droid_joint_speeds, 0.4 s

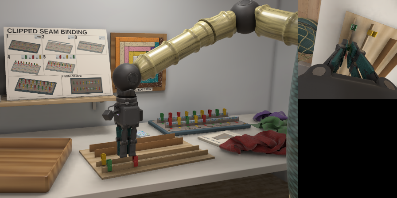R joints 106 -6 66 93 106 64 2, 587 309 850, 0 1 -100, 100 -1 0, 11. Torso joints 603. Base. Camera -306 699 1200, 87 -46 -19, -46 -89 2

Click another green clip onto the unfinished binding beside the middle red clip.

[0.09, 0.38, -0.02, 0.19, 0.00, 0.04, -0.19, 1.00, 0.000, 0.000, 0.000, 0.000]
